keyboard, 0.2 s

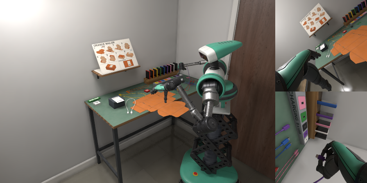R 530 757 2248, 73 44 52, -56 -4 82, 4, tips 18 33 106, 18 61 107, 6 45 64, -10 43 57, -22 41 52. L 137 638 1279, -17 96 22, 59 27 -76, 96, tips 15 12 123, 21 -106 124, 4 -106 125, -13 -107 122, -28 -104 102. Base. Camera 1763, -2 42 91, 100 4 0

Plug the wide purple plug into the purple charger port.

R> a14 f19 w37 q1 l2 x4 thumb 0 1 0
